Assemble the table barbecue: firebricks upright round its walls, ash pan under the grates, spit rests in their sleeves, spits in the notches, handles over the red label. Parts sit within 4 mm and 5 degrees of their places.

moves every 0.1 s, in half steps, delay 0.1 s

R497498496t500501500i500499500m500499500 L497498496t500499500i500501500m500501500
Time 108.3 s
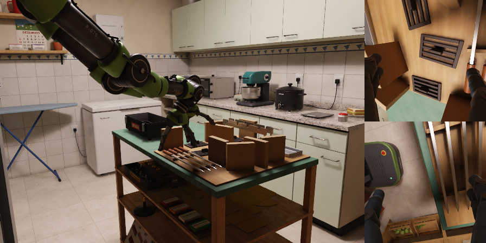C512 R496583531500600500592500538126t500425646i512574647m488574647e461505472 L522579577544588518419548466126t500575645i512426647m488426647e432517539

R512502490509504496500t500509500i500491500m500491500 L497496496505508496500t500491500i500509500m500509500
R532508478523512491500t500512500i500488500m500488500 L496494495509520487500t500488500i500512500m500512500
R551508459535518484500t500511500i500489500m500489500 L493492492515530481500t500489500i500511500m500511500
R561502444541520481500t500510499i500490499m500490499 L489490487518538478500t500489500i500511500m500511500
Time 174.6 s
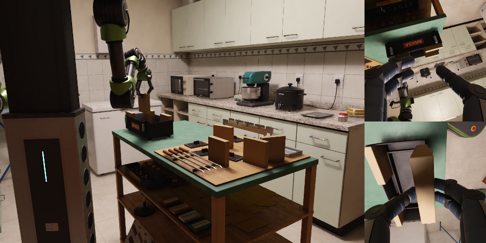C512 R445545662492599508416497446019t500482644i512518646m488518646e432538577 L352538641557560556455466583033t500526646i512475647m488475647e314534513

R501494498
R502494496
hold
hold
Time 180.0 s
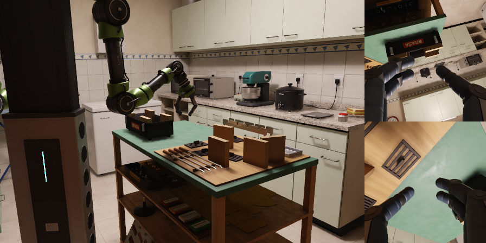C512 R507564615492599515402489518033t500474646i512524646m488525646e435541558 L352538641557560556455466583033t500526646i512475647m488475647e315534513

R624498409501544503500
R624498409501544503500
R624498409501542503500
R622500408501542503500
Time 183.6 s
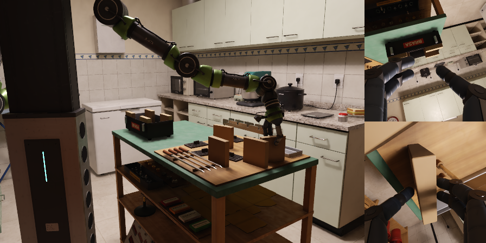C512 R600583547508597524474479594034t500474646i512525646m488525646e507502552 L352538640557560556455466583033t500526646i512475647m488475647e315534513

hold
hold
Rt500506500i500493500m500496500
Ri500490500
Rt500506500i500495500m500496500
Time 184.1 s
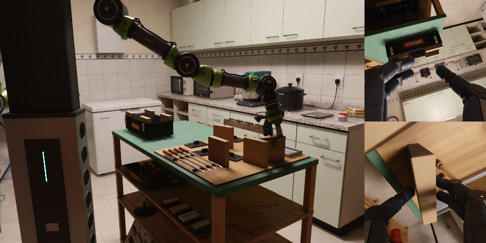C512 R600583547508597524474479594029t500477646i512522647m488523646e507502552 L352538640557560556455466583033t500526646i512475647m488475647e315534513

Rt500501500i500495500m500496500
Ri500500499m500496500
Rm500496500
Rt500506498i500496499m500498499
Rt500516494i500489497m500491497
Rt500525489i500482494m500484494
Rt500525488i500481493m500482493
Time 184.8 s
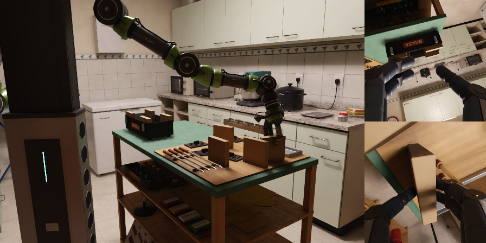C512 R600583547508597524474479594021t500480645i512518646m488519646e507502552 L352538640557560556455466583033t500526646i512475647m488475647e315534513

Rt500523489m500483493
Rt500522490
R496488500
R496472500
R496444498
R501404498
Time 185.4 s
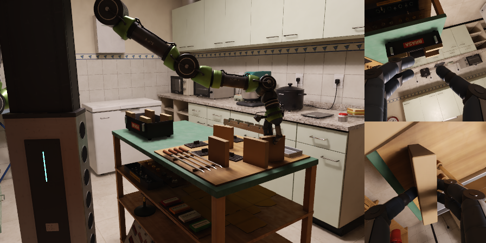C512 R600582547508597524474479594020t500481645i512518646m488518646e507503552 L352538640557560556455466583033t500526646i512475647m488475647e315534513

R499372497
R496354498
R496348498500500500500t500521491i500482493
R496350500
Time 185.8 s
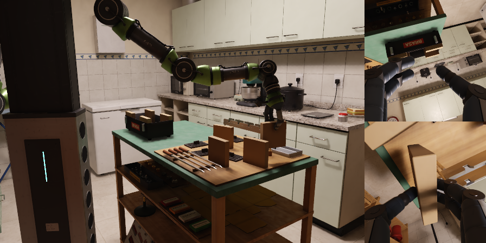C512 R600564547509597524474479594020t500481645i512518646m488518646e504507552 L352538640557560556455466583033t500526646i512475647m488475647e315534513

R490362511499496502500
R473382535499490502500
R451414564499482502500
R430448592499474502500
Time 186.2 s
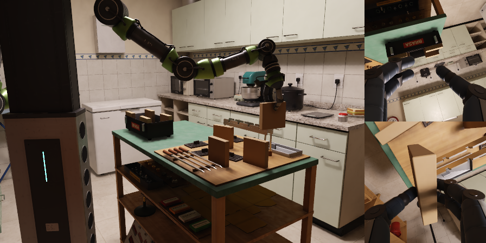C512 R598544550508597523471480594020t500481645i512518646m488518646e505506553 L352538640557560556455466583033t500526646i512475647m488475647e315534513

R416476610499468502500
R410490620498464504500
R407496623498462504500
R405498622498462504500
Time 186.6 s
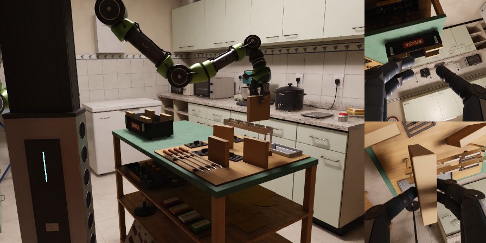C512 R586541567503597523456480588020t500481645i512518646m488518646e498513560 L352538641557560556455466583033t500526646i512475647m488475647e315534513

R401498617501464503500
R397498615501464503500
R396498613499464502500
R394498612498464504500
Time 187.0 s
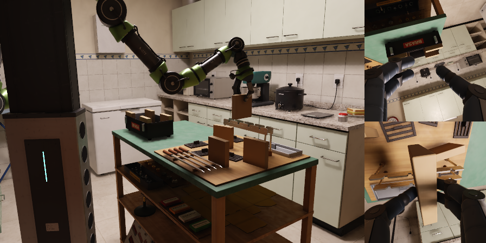C512 R571541586497597523440480578020t500481645i512518646m488518646e488521567 L352538641557560556455466583033t500526646i512475647m488475647e315534513

R393498611498464504500
R391498610498464504500
R390496607499464502500
R387496604499464502500
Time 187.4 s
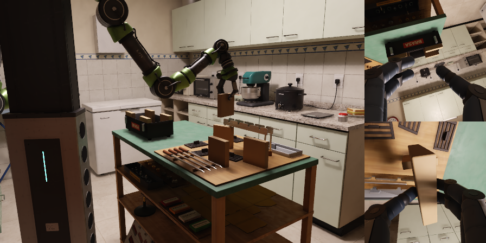C512 R555542604492598520426481565020t500481645i512518646m488518646e478526573 L352538641557560556455466583033t500526646i512475647m488475647e315534513

R384496602499464502500
R383498599499464502500
R383498599499464502500
R382498596497464501500
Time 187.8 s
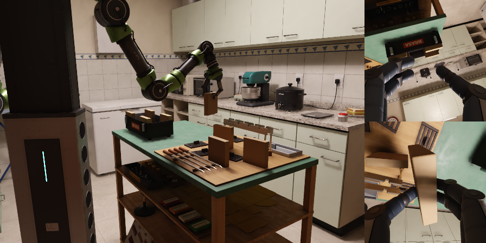C512 R537542620488598517415481550020t500481645i512518646m488518646e469530578 L352538641557560556455466583033t500526646i512475647m488475647e315534513

R380496596497464501500
R378496592497464501500
R376496591499464502500
R373496587499464502500
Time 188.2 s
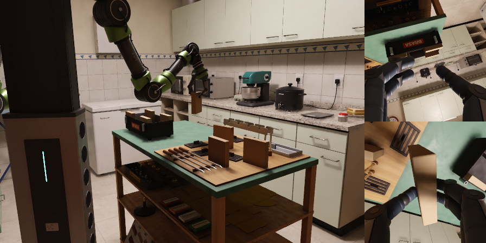C512 R519543636485598512407482532020t500481645i512518646m488518646e461532583 L352538641557560556455466583033t500526646i512475647m488475647e315534513

R372498586499464502500t500520492
R372498586497464501500
R371498584497464501500
R370496581497464501500
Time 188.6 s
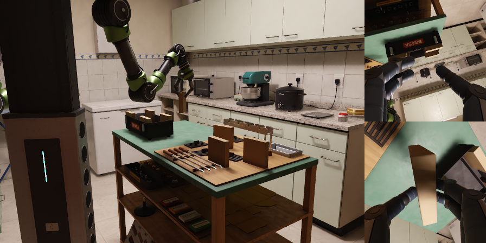C512 R499543650483598508403482514020t500481645i512517646m488518646e453533587 L352538641557560556455466583033t500526646i512475647m488475647e314534513

R367496577497464501500
R365496576498464499500
R365498574498462499500
R365498574498462499500
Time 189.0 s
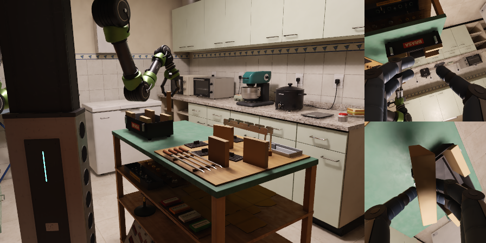C512 R479544663482598502402482495020t500481645i512517646m488518646e446532592 L352538641557560556455466583033t500526646i512475647m488475647e314534513

R364496571499462502500
R362496570499462502500t500520492i500483493m500485494
R359496567498462499500
R358498564498462499500
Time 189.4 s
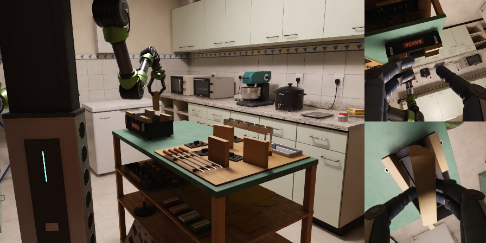C512 R458544675482598497405482475020t500481645i512517646m488518646e439530598 L352538641557560556455466583033t500526646i512475647m488475647e314534513

R377496553498466499500
R417496534
hold
hold
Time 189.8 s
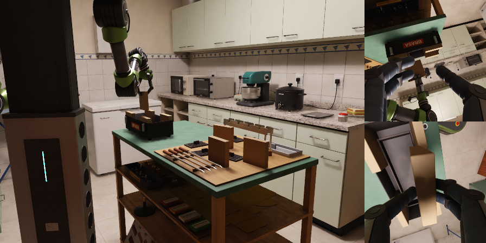C512 R440545683484598493410482460020t500480645i512517646m488518646e432527603 L352538641557560556455466583033t500526646i512475647m488475647e314534512

hold
hold
hold
hold
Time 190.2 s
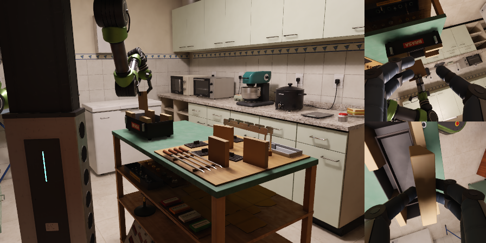C512 R440544683483598493411482459020t500480645i512517646m488518646e432527604 L352538641557560556455466583033t500526646i512475647m488475647e314534512

R457496518500488500500
R422496534498478499500
R419496534499478497500
R446494521
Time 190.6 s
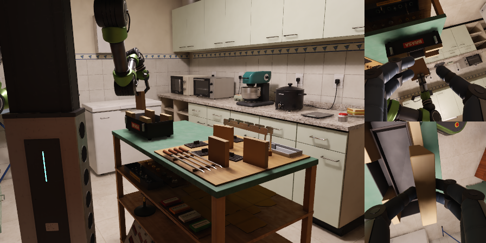C512 R433545687484598492413482453020t500480645i512517646m488518646e430526605 L352538641557560556455466583033t500526646i512475647m488475647e314534512

R477494506500494500500
R494494499
hold
hold
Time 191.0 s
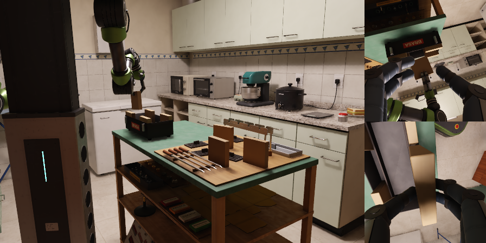C512 R428545689485598491415482450020t500480645i512517646m488517646e427525607 L352538641557560556455466583033t500526646i512475647m488475647e314534512

hold
hold
R499514497497498496500
R499530497494498495500
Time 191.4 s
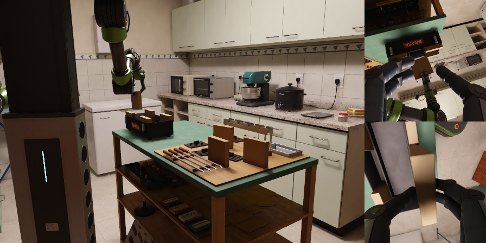C512 R428545689484598491415482450020t500480645i512517646m488517646e427525607 L352538641557560556455466583033t500526646i512475647m488475647e314534512

R499540497494498495500
R499538497
R497532501
R497530501502500501500
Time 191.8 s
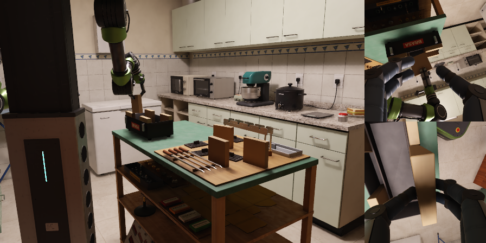C512 R428551689487598487415482450020t500480645i512517646m488517646e427525607 L352538641557560556455466583033t500526646i512475647m488475647e314534512

R503528495508500506500
R511532488513500514500
R515536483514500516500
R514538482512500515500
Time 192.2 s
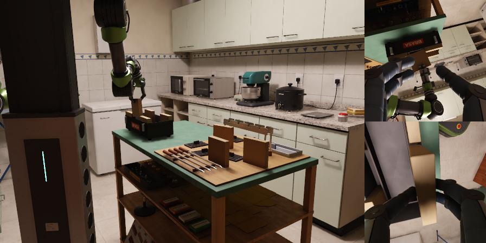C512 R429557688483598491416481449020t500480645i512517646m488517646e428527604 L352538641557560556455466583033t500526646i512475647m488475647e314534512

R510526485508500511500
R505514491
hold
hold
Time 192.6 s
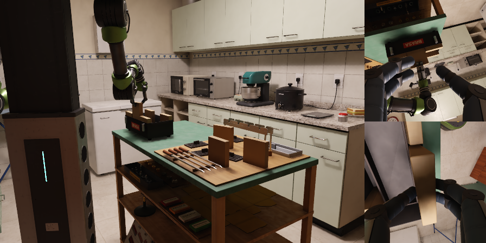C512 R430562687477597496417479448020t500480645i512517646m488517646e430531598 L352538641557560556455466583033t500526646i512475647m488475647e314534512

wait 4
R500494496
hold
R500494496
hold
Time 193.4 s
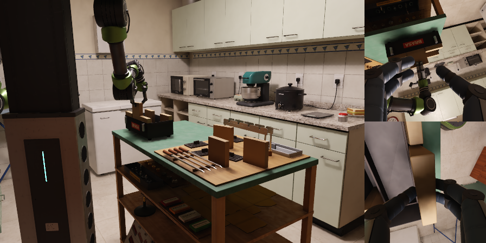C512 R430562687477597496417478448020t500480645i512517646m488517646e430531597 L352538641557560556455466583033t500526646i512475647m488475647e314534512

hold
R501516494501500503500
R500540491502502505500
R500562491
R499566493503500504500
